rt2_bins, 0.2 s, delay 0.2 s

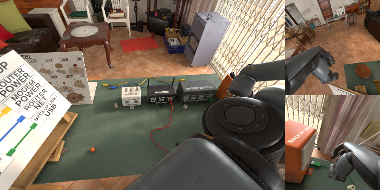R 135 -709 68, 13 -23 -96, -70 -71 7, 6, tips 17 30 108, 25 63 109, 6 44 75, -13 41 66. L 458 402 498, 26 -13 -96, -18 -98 9, 30, tips 17 -23 123, 26 -70 124, 6 -70 124, -15 -70 121. Base. Head -35 50. Camera 112 -45 614, 53 -37 -77, -57 -82 0

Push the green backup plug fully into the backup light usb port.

0 128 128 128 128 128 128 237 128 128 128 128 128 128 128 128 128 128 128 128 128 128 128 128 128 128 174 128 128 128 128 128 128 128 128 128 128 128 128 128 128 128 128 128
